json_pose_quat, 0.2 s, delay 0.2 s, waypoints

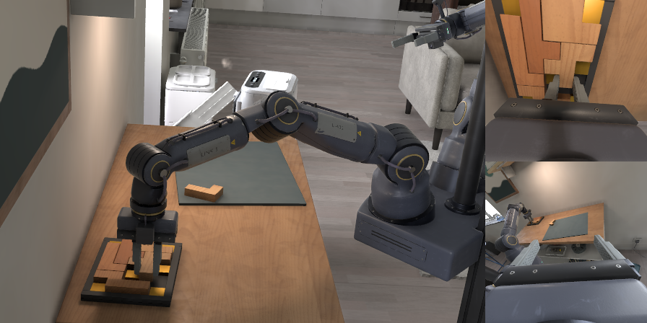R 366 -288 1132, 35 90 -27, 86 -42 -28, 110. L 236 798 841, 0 0 -100, -74 -67 0, 26. Base. Camera -721 1600 1597, 62 -69 -38, -72 -69 7
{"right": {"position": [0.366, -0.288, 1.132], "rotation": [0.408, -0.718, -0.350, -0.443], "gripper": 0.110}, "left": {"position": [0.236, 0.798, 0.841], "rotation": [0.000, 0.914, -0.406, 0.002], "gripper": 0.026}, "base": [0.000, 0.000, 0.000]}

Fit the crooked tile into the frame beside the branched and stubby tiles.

{"right": {"rotation": [0.408, -0.717, -0.350, -0.443]}, "left": {"position": [0.236, 0.798, 0.840], "rotation": [0.003, 0.914, -0.406, 0.000], "gripper": 0.032}, "base": [0.000, 0.000, -0.001]}
